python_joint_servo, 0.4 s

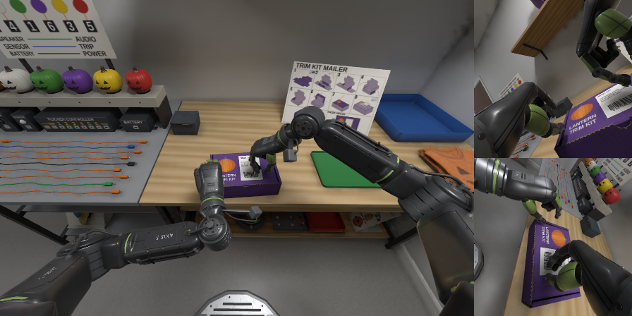R joints 64 36 -62 98 77 -72 -13, 490 -81 117, -2 -7 -100, 39 92 -7, 10, tips 15 34 125, 23 59 125, 6 59 125, -10 40 66, -22 39 59. L joints 36 25 -77 120 -48 -95 80, 481 75 124, 77 14 -62, -61 -11 -78, 20, tips 15 -18 126, 15 -63 125, 7 -43 74, -10 -41 66, -21 -39 59. Torso joints 404. Base. Head 0 46. Camera 103 0 574, 69 0 -72, 1 -100 0
right.servo_j([1.124, 0.626, -1.084, 1.713, 1.347, -1.258, -0.223])
right.gripper.move(0.010)
right.move_thumb(0.015, 0.034, 0.125)
right.move_index(0.023, 0.059, 0.125)
right.move_middle(0.006, 0.059, 0.125)
right.move_ring(-0.010, 0.040, 0.066)
right.move_little(-0.022, 0.039, 0.059)
left.servo_j([0.630, 0.444, -1.348, 2.088, -0.839, -1.649, 1.393])
left.gripper.move(0.020)
left.move_thumb(0.015, -0.018, 0.126)
left.move_index(0.015, -0.063, 0.125)
left.move_middle(0.007, -0.043, 0.074)
left.move_ring(-0.010, -0.041, 0.066)
left.move_little(-0.021, -0.039, 0.059)
torso.move(0.404)
base.move(0.000, 0.000, 0.000)
head.move(0.006, 0.804)

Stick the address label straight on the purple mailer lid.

right.servo_j([1.123, 0.626, -1.084, 1.713, 1.347, -1.257, -0.223])
right.move_thumb(0.015, 0.035, 0.125)
right.move_middle(0.006, 0.060, 0.125)
right.move_little(-0.022, 0.039, 0.058)
left.servo_j([0.630, 0.439, -1.349, 2.085, -0.841, -1.651, 1.392])
left.gripper.move(0.007)
left.move_thumb(0.015, -0.031, 0.124)
head.move(0.005, 0.804)
